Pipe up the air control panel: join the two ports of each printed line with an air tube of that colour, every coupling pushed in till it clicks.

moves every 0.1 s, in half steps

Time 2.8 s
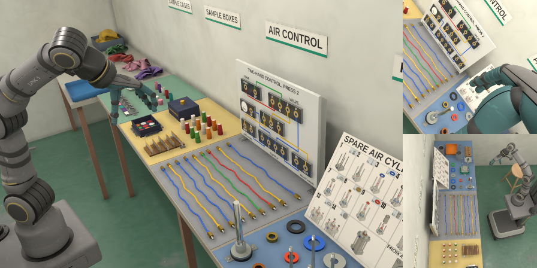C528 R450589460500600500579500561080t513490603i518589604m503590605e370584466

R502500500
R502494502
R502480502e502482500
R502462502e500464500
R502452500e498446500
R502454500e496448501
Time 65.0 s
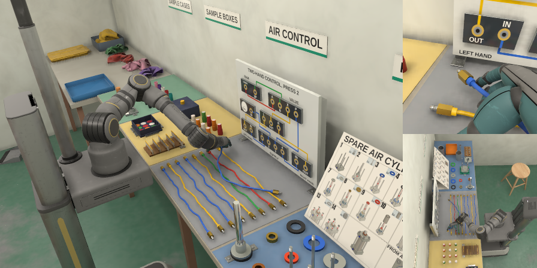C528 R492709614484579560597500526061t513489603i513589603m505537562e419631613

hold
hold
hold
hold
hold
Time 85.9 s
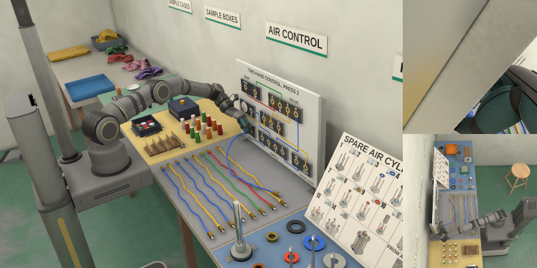C528 R522694618534592479537466413022t513522604i517557605m504557605e439632600

R500500498505498493500e489482506
R497500495511492483500
R494500491520486471500
R489502488529482463500
R487504486534480458500
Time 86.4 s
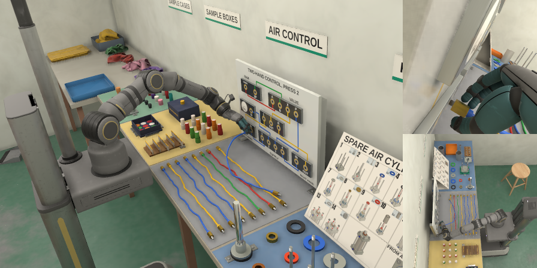C528 R521694618550586492539470413022t513522604i517557605m504557605e435623601

R485504487536480456500
R485506487538480455500e438464525
R485506485538482455500
R487508486540484455500
R489506486540486455500
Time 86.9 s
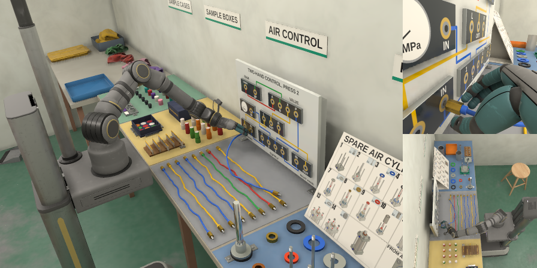C528 R519694617573565521543480412022t513522604i517557605m504557605e423615606

R489506488541490454500
R490506490543492454500
R490506492543492454500
R492506491543494454500
R492506493542494458500
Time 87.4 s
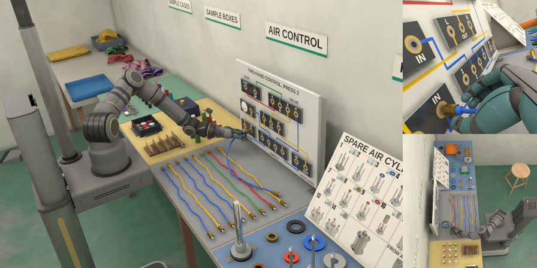C528 R518695615586530540544493411022t513522604i517557605m504557605e413626614

R494506493539494463500e483562516
R495506495529496471500e488550511
hold
R500500498509500492500
R502500498
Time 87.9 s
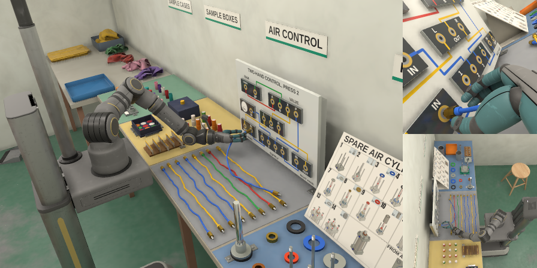C528 R517695615588510546546500411022t513522604i517557605m504557605e411635616

hold
hold
R500502500t500502500i500498500m500498500
R500504500498500502500t500505500i500496500m500496500
hold
R500502498i500496500m500496500
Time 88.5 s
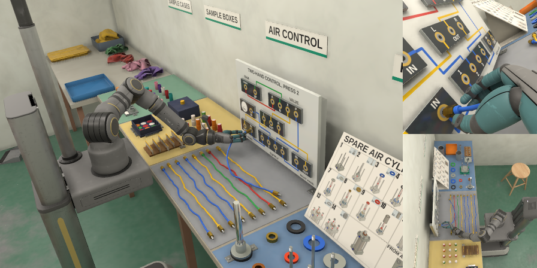C528 R517696615588511545546500411014t513526604i517553605m504553605e411635616

Rt500504500i500496500m500496500
Ri500496500m500496500
Rt500504500i500496500m500496500
Rt500504500i500495500m500496500
R502498498t500504500i501495500m500496500
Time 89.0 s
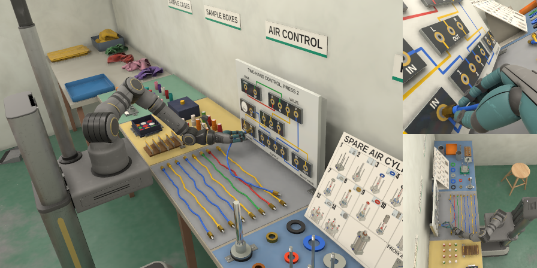C528 R517696615588511545546500411004t513531604i517548605m504548605e411635616

R502496500t500504500i500495500m500496500
R506494501t500504500i500494499m500496500
R511492504t500505500i500493499m500496500
R515492505t500506500i500493498m500496500
R520494506t501501499i500493498m500495500
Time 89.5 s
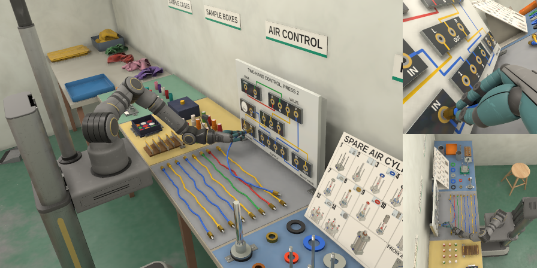C528 R517695615589511545545500411000t511533605i518543606m503544606e411634616

R522496510t501502499i499495499m500498500
R525496511t502508498i499496499m500498499
R525496513t503515496i499494498m500498499
Rt503518495i499492497m500497499
R523498513m501495498
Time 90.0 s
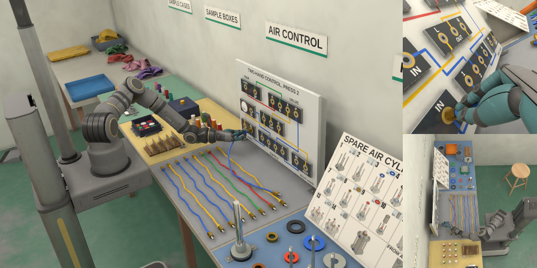C528 R518694616589511545545500411000t510534605i518539604m503544605e412634616

hold
Rt504516494m501494498
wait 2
R513498503t503513495i499496498m500495498
R508498500t503503498i500505501m500502500
R502500500t502492499i500516502m500510500
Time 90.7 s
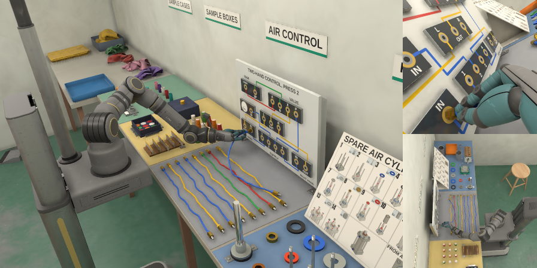C528 R518694616588511545545500411000t510534604i518538604m503544604e412634616

R497500496t502488500i501518502m500512501
R495500495t502487500i501520500m501514501
R494498489t501492500i500518499m501512501
R492500489i500510500m501506501
R491500494i499501500m500500501
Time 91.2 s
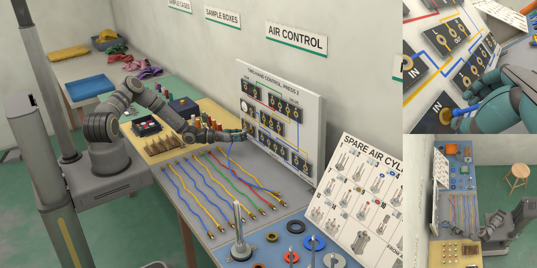C528 R517694615588511545546500411026t513522604i518560604m504560605e411634616

Ri500497501m500497500
hold
hold
Rt500501500
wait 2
R486484491494500511500
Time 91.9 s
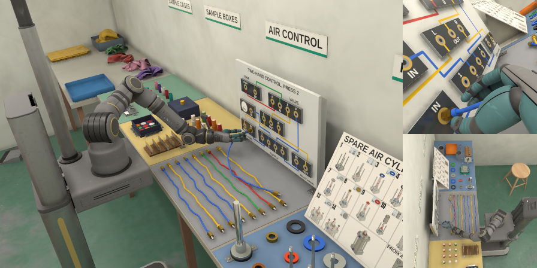C528 R516694614588511545546500411022t513522604i518557605m504557605e410634616

R470470482487500525500
R453456473478498539500e458396484
R448454466469494547500e455382473
R451460459463486549500e460386464
R456468454461478547500e471396457
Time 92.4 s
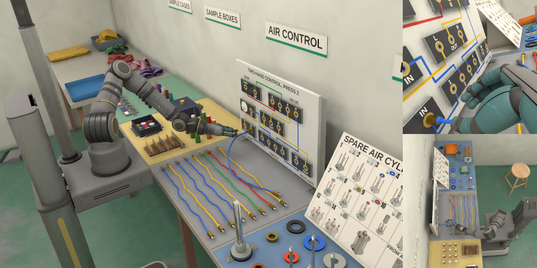C528 R507687609579543544550497413022t513522604i518557605m504557605e404615613

R463476453459470546500e487408450
R469482451458466542500
R472486453457464540500
R474488452457462538500
R476490454457462538500
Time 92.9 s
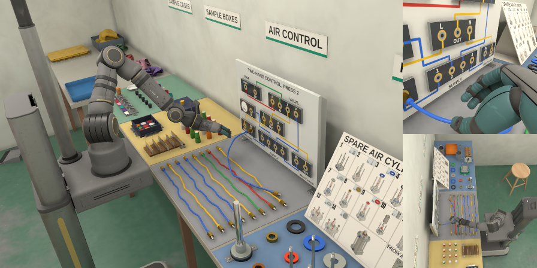C528 R499685599552575542571490430022t513522604i518557605m504557605e403598601

R476490456457462538500
R478490456457462538500
R477490458459462537500
R479492459461462537500
R480492461462466535500
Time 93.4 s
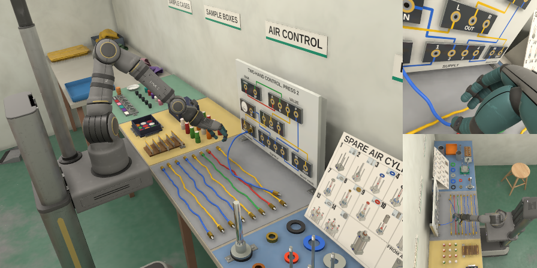C528 R493684590520594526589494455022t513522604i518557605m504557605e404587590

R483494467467470529500
R486494474472476524500
R492496483483484516500
hold
hold
